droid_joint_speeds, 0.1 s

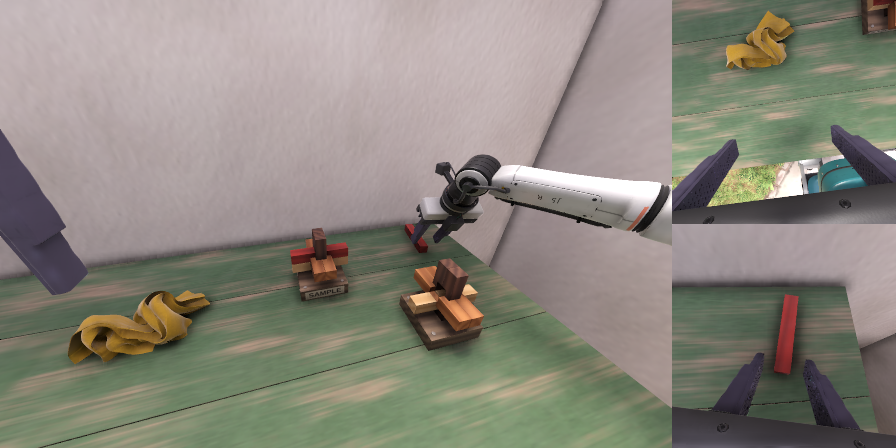R joints 107 61 -106 89 -101 66 43, 615 -407 50, 49 -9 -87, -19 -98 0, 55. L joints 156 43 -116 99 -41 105 -127, 340 220 283, 0 0 -100, 0 -100 0, 128. Torso joints 207. Base. Camera 158 -23 402, 84 -22 -49, -25 -97 0

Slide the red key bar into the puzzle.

[-0.05, -0.15, -0.24, -0.23, 0.05, -0.29, -0.02, 0.57, 0.01, 0.00, 0.00, 0.00, 0.00, 0.00, 0.00, 0.00, -0.001, 0.000, 0.000, 0.00]
